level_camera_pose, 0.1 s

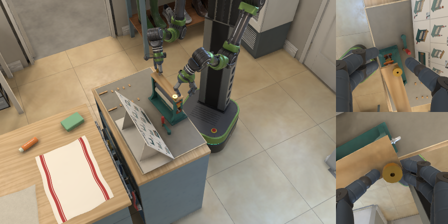R -86 1462 1465, -3 100 5, -25 -6 97, 35, tips 0 -27 145, 12 26 147, -12 25 146. L 62 1358 1184, -5 99 -13, -97 -8 -23, 40, tips 0 29 145, 12 -28 147, -12 -28 147. Base. Camera 2571, -2 79 62, 100 2 0
R478866616497600505475494597035t500500500i500500500m500500500 L515840546495599487403492477040t500500500i500500500m500500500 B500500500

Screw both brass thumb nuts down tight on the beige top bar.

R478865616497600505475494597037t500499500i500502500m500502500 L515839546
